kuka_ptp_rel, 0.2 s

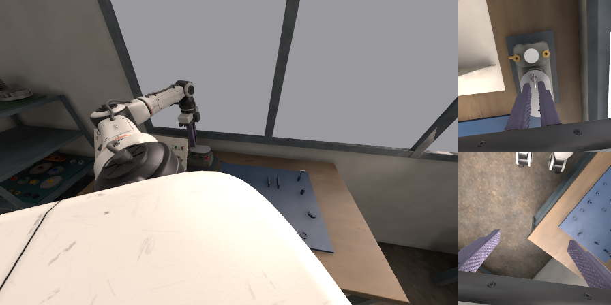R joints 131 5 -104 69 132 -97 61, 441 5 423, 0 0 -100, 0 100 0, 128. L joints 106 114 -99 71 82 -93 -72, 154 749 149, 0 0 -100, 50 87 0, 14. Torso joints 385. Base. Head 70 38. Camera 99 81 587, 27 74 -61, 94 -34 0

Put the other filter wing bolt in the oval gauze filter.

R: PTP_REL {A1 -0.01, A2 0.00, A3 -0.01, A4 0.13, A5 -0.01, A6 0.09, A7 0.08}
L: PTP_REL {A1 1.85, A2 -1.65, A3 -0.41, A4 4.55, A5 -0.35, A6 -1.94, A7 6.11}
